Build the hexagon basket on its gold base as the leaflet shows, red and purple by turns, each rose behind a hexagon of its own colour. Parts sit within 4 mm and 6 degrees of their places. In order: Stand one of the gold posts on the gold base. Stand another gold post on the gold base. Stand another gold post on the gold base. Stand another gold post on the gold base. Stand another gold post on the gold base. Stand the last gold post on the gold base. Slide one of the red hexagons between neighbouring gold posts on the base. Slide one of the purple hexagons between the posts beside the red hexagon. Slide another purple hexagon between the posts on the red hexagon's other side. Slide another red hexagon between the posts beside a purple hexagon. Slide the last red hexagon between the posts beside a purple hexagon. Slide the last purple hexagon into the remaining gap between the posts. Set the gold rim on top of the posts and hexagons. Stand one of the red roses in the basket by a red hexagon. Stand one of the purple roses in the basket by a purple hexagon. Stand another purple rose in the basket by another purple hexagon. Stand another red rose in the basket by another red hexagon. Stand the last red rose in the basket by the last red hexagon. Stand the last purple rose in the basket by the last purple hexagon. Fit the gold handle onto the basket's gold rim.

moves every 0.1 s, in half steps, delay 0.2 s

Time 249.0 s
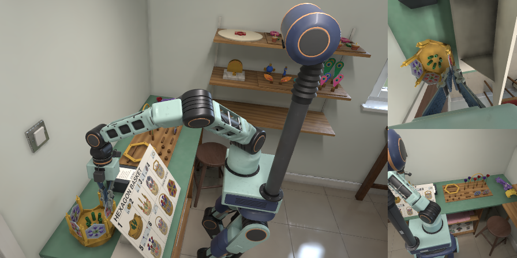C533 R430690406501599485600498493004e507583404

hold
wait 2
R500530500e492516492
R500560500e483530487
R500574500e477534491
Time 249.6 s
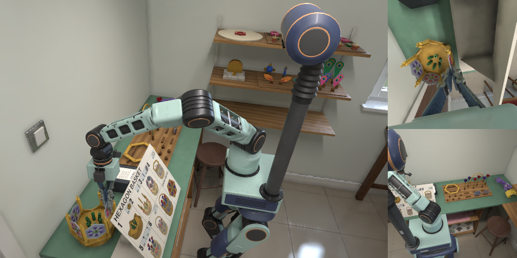C533 R430690406501599485600498493004e507585403

R500564502e480528494
R500544502
R500524500
hold
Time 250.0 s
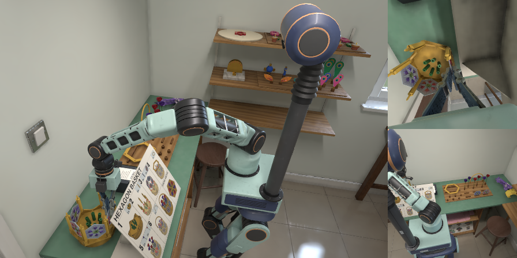C533 R430705406501599485600497493004e503591402

hold
R500500500
hold
R500500500500500500514
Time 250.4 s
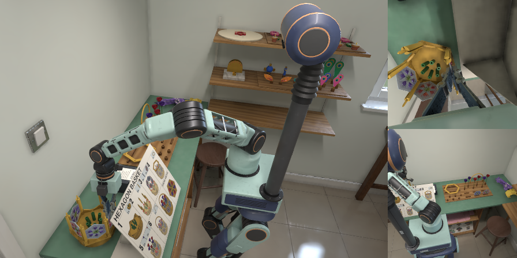C533 R430707406501599485600498493004e502591402

hold
hold
hold
hold
hold
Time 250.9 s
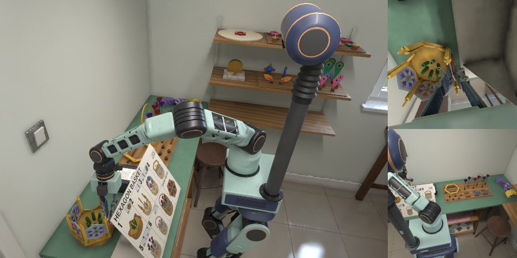C533 R430707406501599485600498493020e502591402

R500452500
R499408506
R503410542
R506440583502500500500e507468531
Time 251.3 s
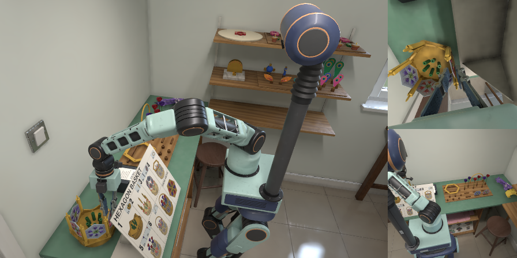C533 R430697407501599485600498493020e505586403

R507474613506500499500e491482533
R509498623508500498500e481494533
R510510629510502498500
R512510628512502497500
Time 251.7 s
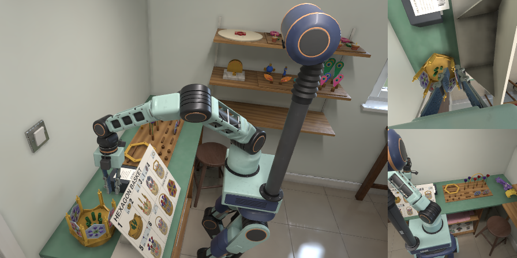C533 R431689428501599488600499493020e505581410

R514508628512500499500
R518510627512500499500
R520510627514502499500e476510528
R522508626516502498500
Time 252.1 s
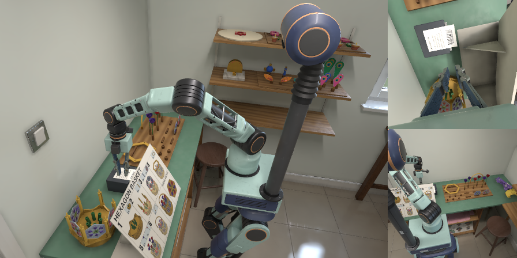C533 R434692456501600496600498492020e500581419

R524510624516502498500
R526508627516502498500
R528508627516502498500
R530508624516502498500e475520534
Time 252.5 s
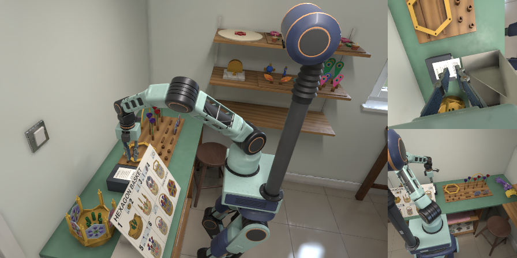C533 R439694484502600507600498490020e495583427

R531510622516502498500
R532510626518502498500
R534508624518502498500
R538508623518502498500
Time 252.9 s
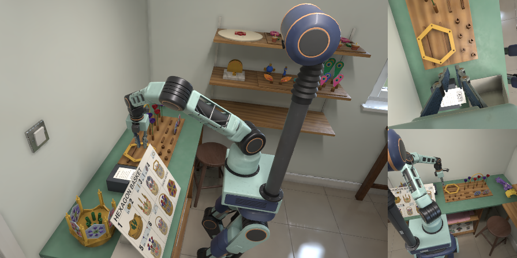C533 R446696511504598518599498488020e489587436

R542508622516502498500
R544508621516502498500e481522553
R543508619516502498500e483524553
R545510619516502498500e487522560
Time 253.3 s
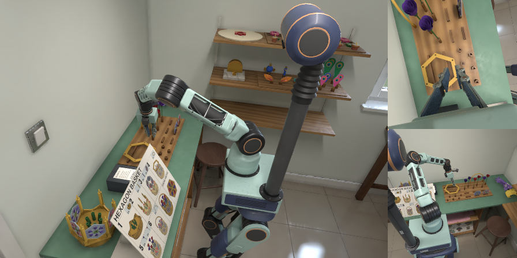C533 R454698538506595529599498487020e485591448

R547508619515500501500e492520565
R549508618515500501500e497520568
R551508616514502499500e500522572
R553508617512502499500e505522577
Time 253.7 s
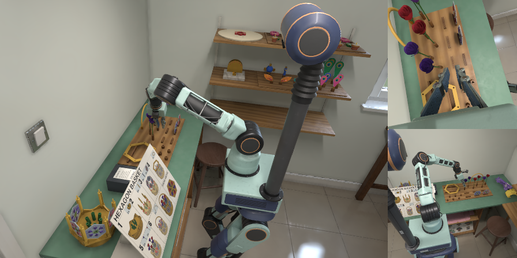C533 R464700564506592539599499486020e483596462

R554508615510500500500
R556508612510500500500
R549510602508500500500
R544512588506500501500
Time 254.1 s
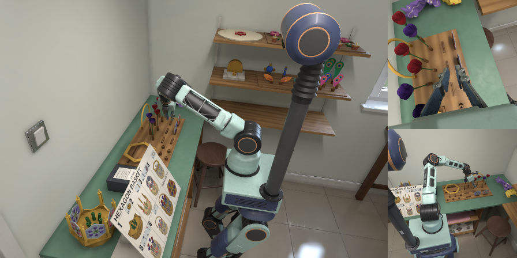C533 R476702589508589546599499485020e485601480

R534518570
R524526554
R512528536
R504522518
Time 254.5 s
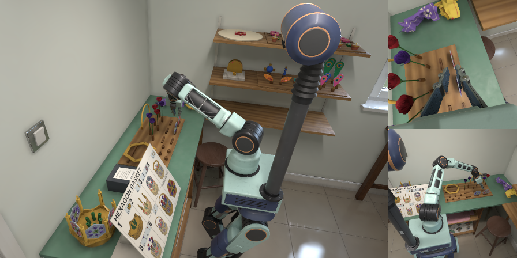C533 R484706606508587548599500484020e489607494

R499510506
R500504502
hold
hold
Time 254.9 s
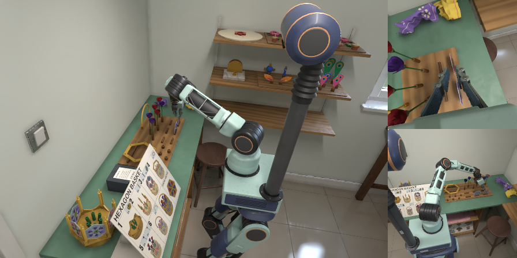C533 R485709608508587548599500484020e490610497

R503522512
R503542524
R505554530
R502548528500500500497
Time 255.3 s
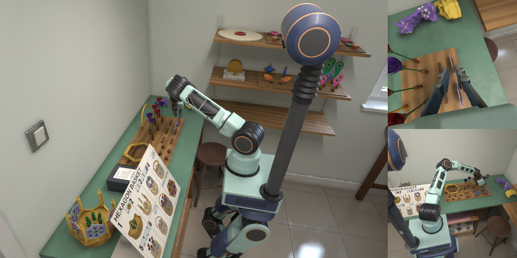C533 R485714611508587548599500484020e491613500

R502534520
R503520512
hold
hold
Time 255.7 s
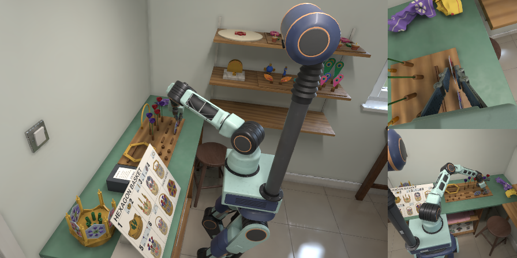C533 R486721615508587548599500484017e492621505

R500500500
R500500500500500502483
hold
hold
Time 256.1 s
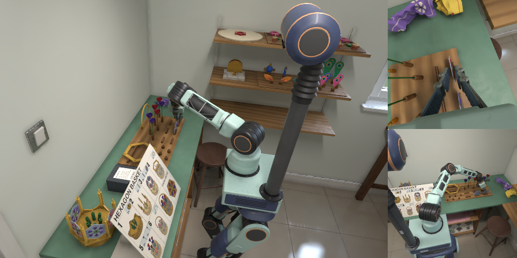C533 R486722615507587548599500484015e492621505

hold
hold
hold
hold
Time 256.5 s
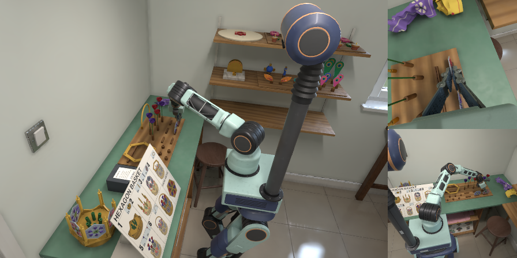C533 R486722615507587548599501484004e492620505

hold
R500476500e496492491
R500446498
R497418486
R493404469498502500500
R488408437496506501500
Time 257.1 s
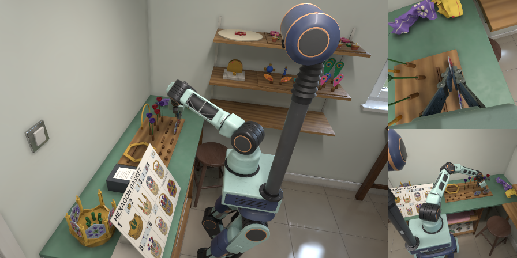C533 R486714615507587548599501484004e492614502

R482426410494510501500
R475446391495514503500
R472464383493516504500
R471478379493516504500e478470402
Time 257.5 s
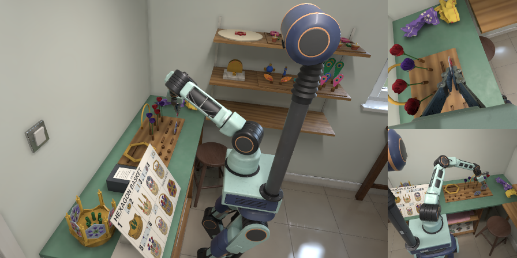C533 R483696600507589546598503480004e489599485

R468486376491516504500e480480402
R464490375491518504500e487482407
R464490377491520504500e494484409
R463490379489520505500e499488412
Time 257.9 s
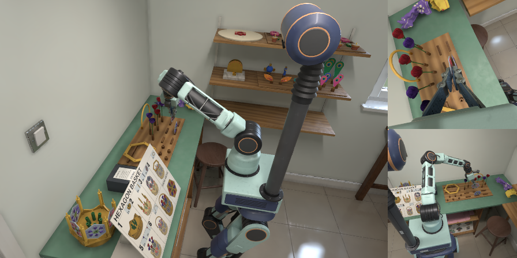C533 R476691573509591540595505469004e486592464

R460490378489520507500
R458490378489522507500
R454490379489522507500
R453490381489522507500
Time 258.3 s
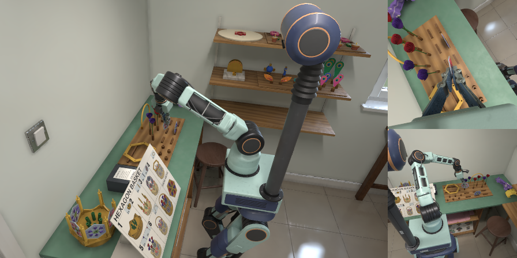C533 R469689547510594532589506455004e487589445

R451490382489522507500e511500432
R451490382487522507500e512502436
R449490382487520507500
R445490383489520507500
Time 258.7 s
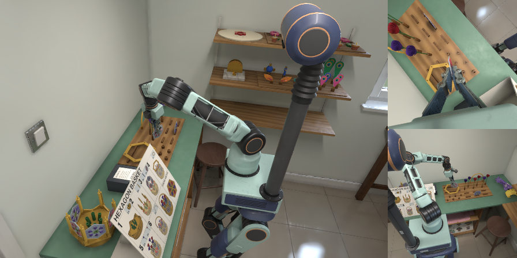C533 R459687521510597524580506440004e490588430

R443488384489522507500
R444490386489520507500
R442490388489520507500e514508460
R440490388489520507500e510514463
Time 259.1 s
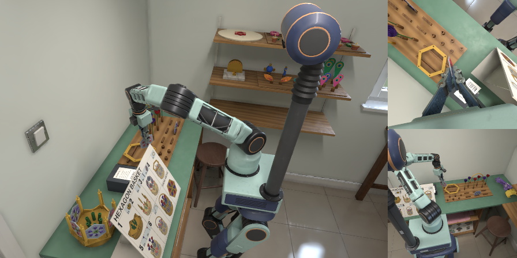C533 R448684496509599515569505428004e494588419

R438490389489518507500e509514465
R437490391491516506500
R435490392491516506500
R433490392491516506500
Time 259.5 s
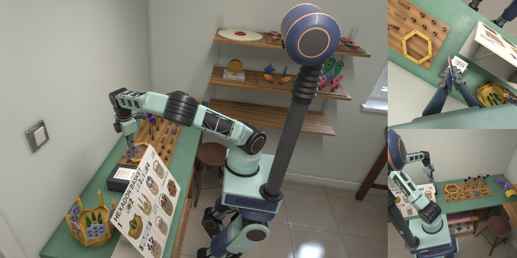C533 R435682472506600507558503419004e496591411

R431490394491514506500
R431490394493512506500e491526488
R433490402493510506500e486532491
R437490410495508505500
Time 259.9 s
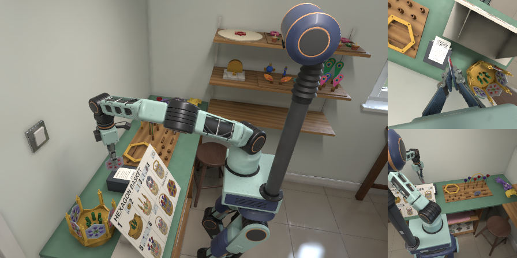C533 R420679448503600502549500413004e495596408

R442492423497506503500
R453500439
R463506453
R478514474
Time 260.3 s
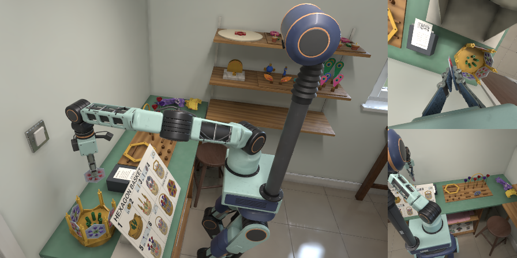C533 R407677429502600500544499410004e491603408

R489518488
R496514499
hold
hold
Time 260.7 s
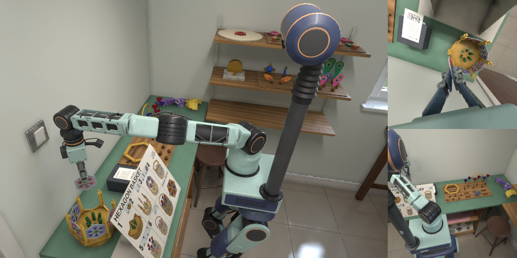C533 R403680424501600499544499410004e489606409

hold
R500528500498500500500
R500556502
R500558502
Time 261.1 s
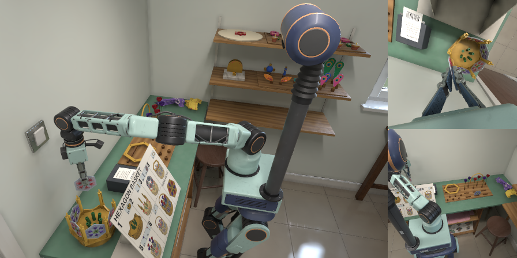C533 R403681424501600499544498410004e488606409

R500538500
R500522500
R500516500
Re499510494
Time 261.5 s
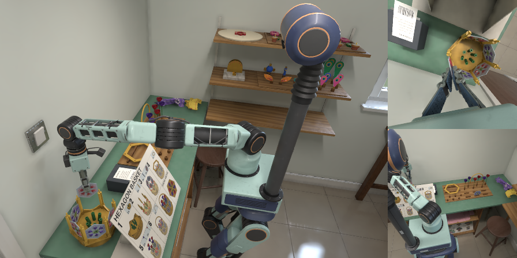C533 R403691424501600498544498410004e488610408

hold
hold
hold
R500530500
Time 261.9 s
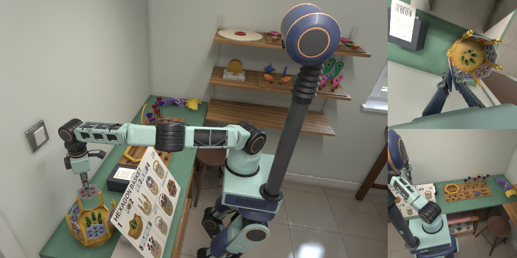C533 R403693425501600498544498410004e488611407

R500562500
R500574500
R500562500500500500500
R500542500
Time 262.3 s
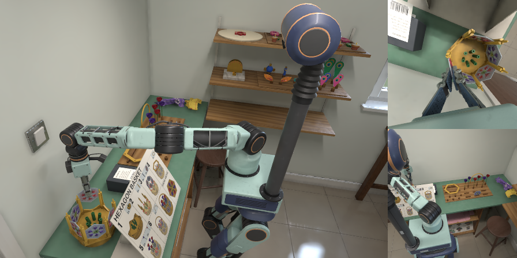C533 R403701424501600498544498410004e486616407

R500524500
R500510500
R500502500
hold
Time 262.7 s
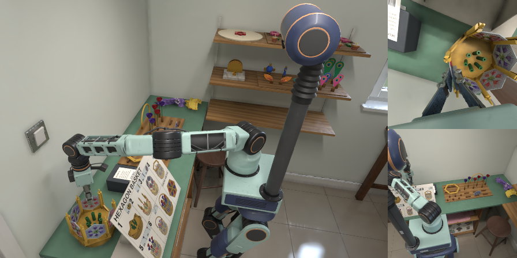C533 R403709424501600498544498410004e485618407

hold
R500500500500500500514
hold
hold
hold
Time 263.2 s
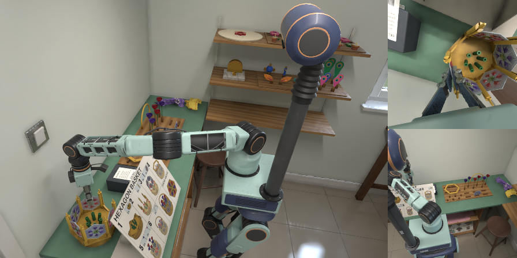C533 R403710424501600498544498410013e485618407

hold
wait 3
R500452500
R503406505e513456501
R515396531502498500500e515448503
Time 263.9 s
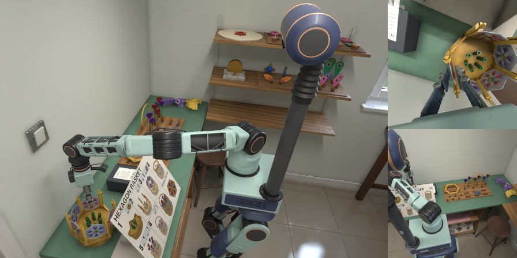C533 R403706424501600498544498410020e486617407

R530422561503494497500e516448507
R542456589503490495500e512458510
R554492605505488495500
R556510612509484494500
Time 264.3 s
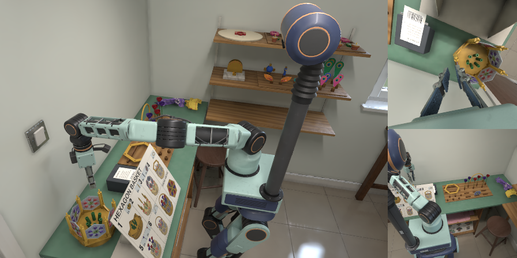C533 R409689436502600499547499412020e489606408

R556514612510482492500
R556512611510480492500
R557514610510478492500e495494515
R557512610512476491500
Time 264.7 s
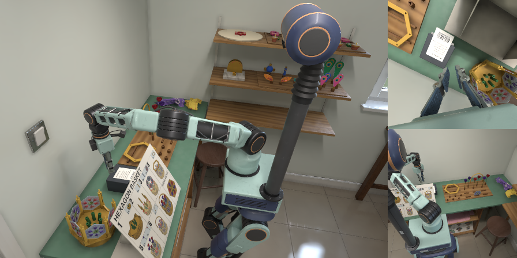C533 R421692460506600506559501419020e489601412

R556514612514476491500
R556512614514476491500
R556512612512476491500e489500525
R556512611513474493500e489502525
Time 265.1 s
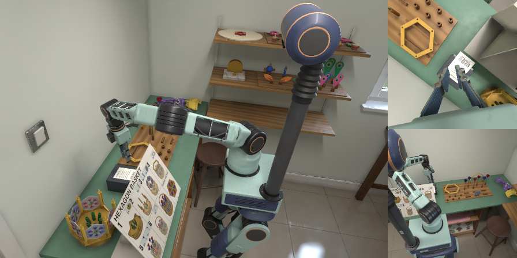C533 R434695485510598516572504431020e488600417

R556514612514474491500
R556512612514474491500
R554514611512476491500
R556512611513476493500
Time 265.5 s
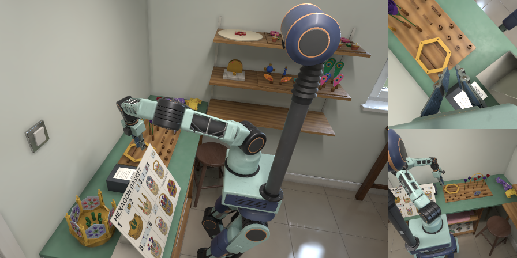C533 R445698509511596526585504447020e485599424

R555512609513476493500e488500546
R555512609513476493500
R556512611513478493500
R556512612511480493500
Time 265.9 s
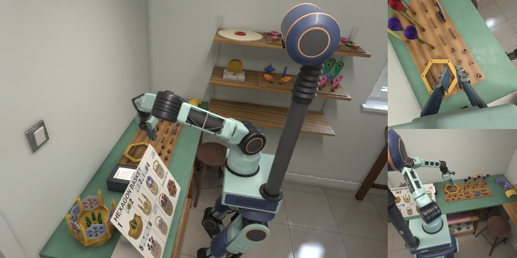C533 R457701533511593536593503464020e482599436

R556512611511480493500
R553512609509482494500
R553512609509486496500e503500587
R547510598508488498500e508500580
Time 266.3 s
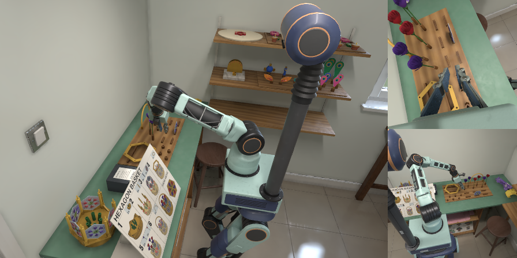C533 R469704557509589544598501478020e482597453

R541510583504492499500
R534512568502496500500
R525514556
R514516536
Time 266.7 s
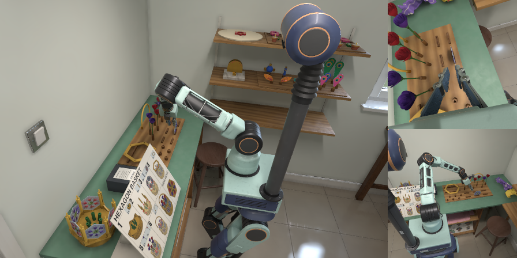C533 R479706577508588548599500484020e484598470

R507518521
R502512508
hold
hold
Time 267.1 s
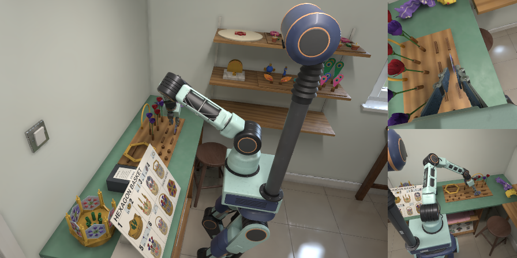C533 R481709582508587548599500485020e484600476

hold
R502534520
R506564538500500500497
R507558533
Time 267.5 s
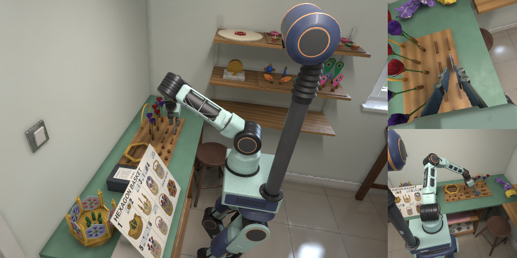C533 R481712583507587548599500485020e484602478

R502528516
hold
hold
R500500500
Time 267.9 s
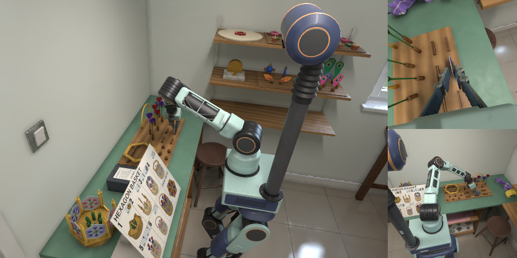C533 R481720588508587548599500484017e484608484

R500500500500500500483
hold
hold
hold
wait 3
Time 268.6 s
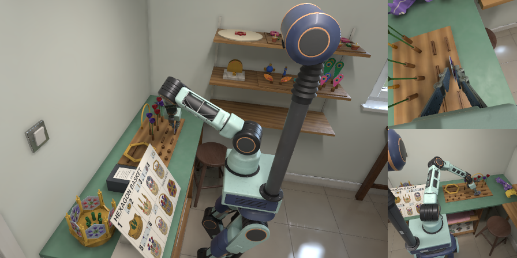C533 R481720588507587548599500484016e484608484

hold
hold
hold
hold
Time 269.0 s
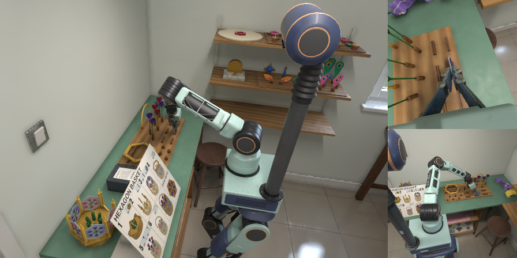C533 R481720588507587548599500484004e484608484

hold
R500476500
R497450495
R481442463498498500500
R464452430498496498500
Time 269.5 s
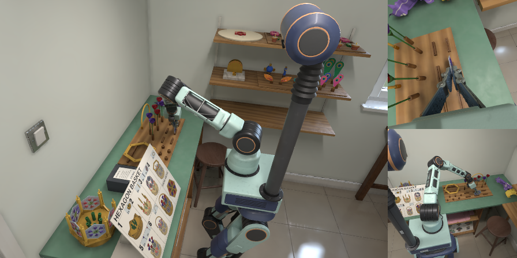C533 R481714588507587548599500485004e485604482

R450464407495490497500
R445472393493486495500e494470411
R446476389491482496500e499472412
R446476389490480494500e509468420
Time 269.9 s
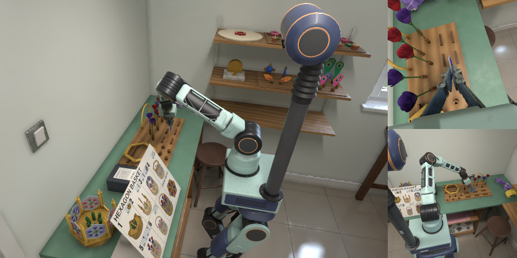C533 R472706569505589546600499492004e484596465

R446476389488476494500e517464429
R448476387487474495500
R450476386486474493500
R449476384486472493500
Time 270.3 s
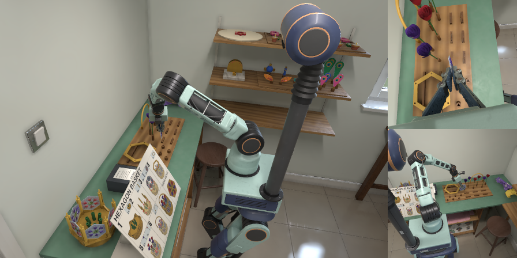C533 R460700545500592539599496510004e487588449

R451476384486472493500
R454476385484470493500
R453476383484470493500
R455476383484470493500
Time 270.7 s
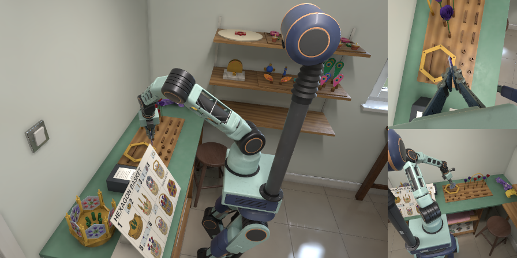C533 R450695519497595530595493532004e494581438

R455474383484470493500e525480466
R457474383485470495500e524484468
R459476382487470495500
R462476384487472495500
